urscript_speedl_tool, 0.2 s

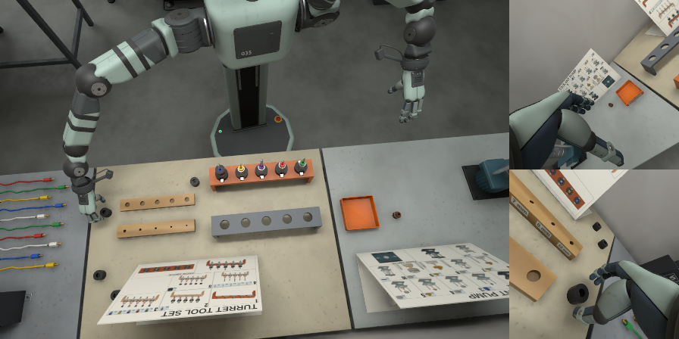R -561 1039 219, 0 100 0, -3 0 -100, 51, tips 12 8 104, 20 71 105, 5 72 105, -8 34 55. L 412 732 462, 0 100 0, -23 0 97, 81, tips 13 10 103, 18 -89 104, 3 -89 105, -11 -90 102. Base. Camera 1087, 0 94 34, 100 0 0

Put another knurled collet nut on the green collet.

speedl(in_tool([0.001, 0.010, 0.070, 0.00, 0.00, 0.00]), a=5) # right
rq_move(155) # right
set_thumb([0.000, 0.036, 0.000]) # right
set_index([0.000, -0.034, 0.000]) # right
set_middle([0.000, -0.036, 0.000]) # right
set_ring([0.000, 0.000, 0.000]) # right
speedl(in_tool([0.000, 0.000, 0.000, 0.00, 0.00, 0.00]), a=5) # left
rq_move(0) # left
set_thumb([0.000, 0.000, 0.000]) # left
set_index([0.000, 0.000, 0.000]) # left
set_middle([0.000, 0.000, 0.000]) # left
set_ring([0.000, 0.000, 0.000]) # left
set_base([0.000, 0.000, 0.00])
